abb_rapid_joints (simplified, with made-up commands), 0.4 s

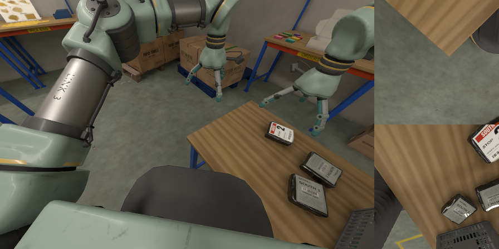R joints 118 54 -104 105 -111 117 -68, 460 -303 1007, -1 0 -100, -20 -98 0, 142, tips 0 -95 138, 82 47 139, -82 48 138. L joints 113 2 -103 61 -100 110 -135, 563 -16 1017, 0 0 -100, -91 -41 0, 142, tips 0 91 141, 79 -46 141, -79 -46 141. Torso joints 282. Base. Camera 102 10 1312, 63 9 -77, 14 -99 0
T_ROB_R: MoveAbsJ [118.1,53.7,-103.6,104.5,-111.0,116.9,-68.3], v10, fine, tool0;
T_ROB_R: g_MoveTo 142.1;
T_ROB_R: Set_thumb [0.0,-95.3,138.4];
T_ROB_R: Set_index [82.0,47.4,138.5];
T_ROB_R: Set_middle [-82.2,47.6,138.4];
T_ROB_L: MoveAbsJ [112.6,2.4,-103.4,61.3,-99.9,109.7,-134.8], v10, fine, tool0;
T_ROB_L: g_MoveTo 142.1;
T_ROB_L: Set_thumb [0.0,91.1,141.3];
T_ROB_L: Set_index [79.3,-45.6,141.3];
T_ROB_L: Set_middle [-78.9,-45.5,141.3];
Set_torso [281.7];
Set_base [0.0,0.0,0.0];

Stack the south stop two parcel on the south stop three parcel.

T_ROB_R: MoveAbsJ [109.8,55.3,-106.1,93.8,-114.1,108.9,-71.9], v300, fine, tool0;
T_ROB_R: Set_thumb [0.0,-97.9,136.7];
T_ROB_R: Set_index [84.8,48.8,136.3];
T_ROB_R: Set_middle [-84.8,49.5,136.2];
T_ROB_L: g_MoveTo 141.5;
T_ROB_L: Set_thumb [0.0,90.8,141.8];
T_ROB_L: Set_index [79.5,-45.6,140.8];
T_ROB_L: Set_middle [-79.3,-45.6,141.0];
Set_base [-0.2,-0.1,0.0];
